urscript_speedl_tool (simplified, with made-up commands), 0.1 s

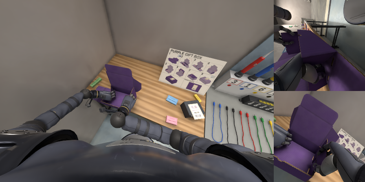R -62 592 260, 4 96 28, 30 -28 91, 39, tips 19 25 123, 21 71 124, 0 88 125, -13 76 122, -28 78 109. L -205 700 387, 36 66 67, -88 -1 48, 4, tips 16 -27 125, 21 -46 124, 4 -45 122, -13 -47 122, -28 -49 110. Base. Head 5 59. Camera 723, 0 85 52, 100 0 0

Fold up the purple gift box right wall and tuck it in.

right: speedl(in_tool([-0.010, -0.005, -0.001, 0.00, 0.00, 0.00]), a=5)
right: rq_move(146)
right: set_thumb([-0.001, -0.012, 0.013])
right: set_index([0.001, 0.010, 0.008])
right: set_middle([0.000, 0.000, 0.000])
right: set_ring([0.000, 0.000, 0.000])
right: set_little([0.000, 0.000, 0.000])
left: speedl(in_tool([0.000, 0.000, 0.000, 0.00, 0.00, 0.00]), a=5)
left: rq_move(255)
left: set_thumb([0.000, 0.000, 0.000])
left: set_index([0.000, 0.000, 0.000])
left: set_middle([0.000, 0.000, 0.000])
left: set_ring([0.000, 0.000, 0.000])
left: set_little([0.000, 0.000, 0.000])
set_base([-0.001, 0.000, -0.01])
set_head([0.00, 0.00])
